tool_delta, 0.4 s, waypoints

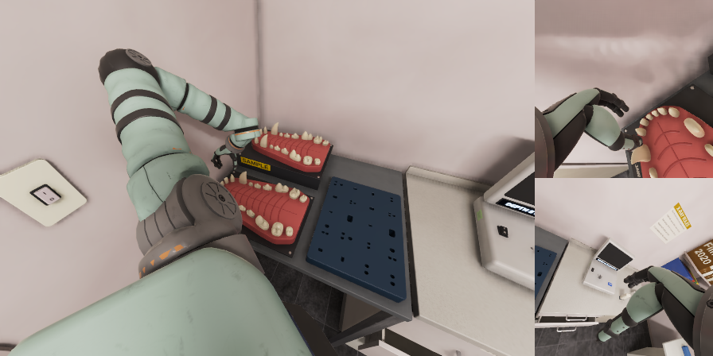R 463 -17 -2, 0 100 0, 85 0 52, 81, tips 13 -10 103, 18 89 104, 3 90 105. L -154 456 540, 0 100 0, 97 0 -25, 45, tips 12 -10 104, 20 -68 105, 5 -68 105. Base. Head 58 44. Camera 608, 0 69 72, 100 0 0

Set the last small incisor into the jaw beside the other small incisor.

done
